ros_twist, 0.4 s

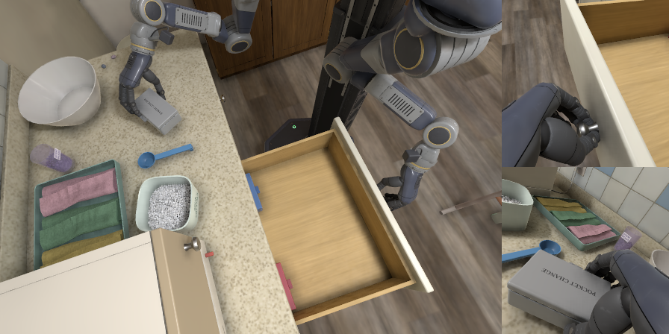R 468 -294 234, 20 27 -94, 97 6 22, 68, tips 16 6 124, 22 90 125, 4 89 125, -12 89 121, -28 85 109. L 182 332 56, 42 -45 -79, -43 -86 26, 9, tips 21 -37 122, 20 -59 125, 4 -63 126, -12 -56 122, -28 -58 109. Camera 515 264 818, -18 -33 -93, -71 70 -11

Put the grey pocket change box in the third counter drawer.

right_twist: {linear: {x: 0.001, y: 0.000, z: 0.055}, angular: {x: 0.00, y: 0.00, z: 0.00}}
right_gripper: {position: 0.053}
right_thumb: {thumb_x: 0.000, thumb_y: 0.000, thumb_z: 0.000}
right_index: {index_x: 0.000, index_y: 0.000, index_z: 0.000}
right_middle: {middle_x: 0.000, middle_y: 0.000, middle_z: 0.000}
right_ring: {ring_x: 0.000, ring_y: 0.000, ring_z: 0.000}
right_little: {little_x: 0.000, little_y: 0.000, little_z: 0.000}
left_twist: {linear: {x: -0.002, y: 0.000, z: 0.000}, angular: {x: 0.00, y: 0.00, z: 0.00}}
left_gripper: {position: 0.000}
left_thumb: {thumb_x: 0.000, thumb_y: 0.000, thumb_z: 0.000}
left_index: {index_x: 0.000, index_y: 0.000, index_z: 0.000}
left_middle: {middle_x: 0.000, middle_y: 0.000, middle_z: 0.000}
left_ring: {ring_x: 0.000, ring_y: 0.000, ring_z: 0.000}
left_little: {little_x: 0.000, little_y: 0.000, little_z: 0.000}
